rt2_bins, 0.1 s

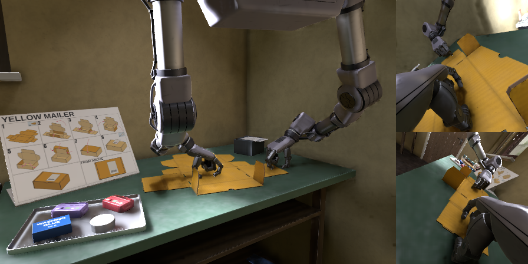R 344 -268 772, 1 13 -99, 2 99 13, 26, tips 15 18 109, 23 75 110, 5 44 74, -11 40 66, -27 38 59. L 352 27 773, 0 -10 -99, 2 99 -10, 25, tips 16 -19 108, 23 -75 109, 5 -44 74, -11 -40 66, -27 -38 59. Base. Camera -532 334 1109, 94 -29 -17, -30 -95 -3

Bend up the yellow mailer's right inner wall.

0 128 131 128 128 128 128 186 128 128 128 128 128 128 128 128 128 128 128 128 128 128 128 128 128 128 128 128 128 182 128 128 128 128 128 128 128 128 128 128 128 128 128 128 128 128 128 128
